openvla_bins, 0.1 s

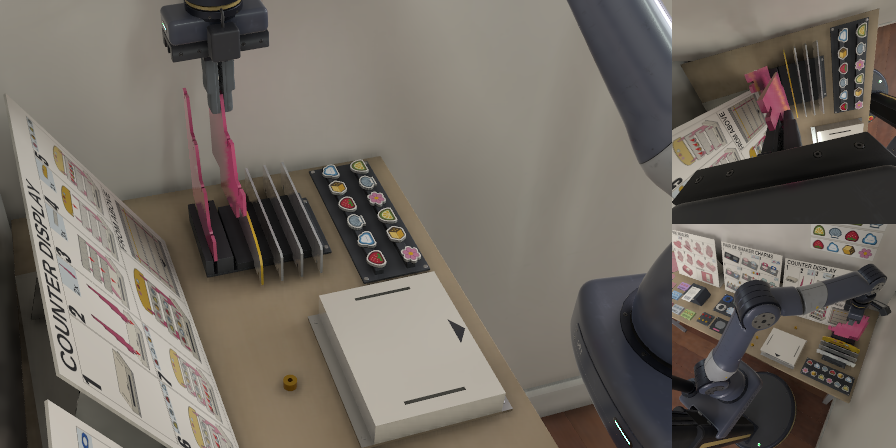R -137 -147 1052, -3 76 65, 93 -22 30, 4. Base. Camera 788, 3 -76 -65

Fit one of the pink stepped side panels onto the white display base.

137 136 119 128 117 119 0 128 128 128
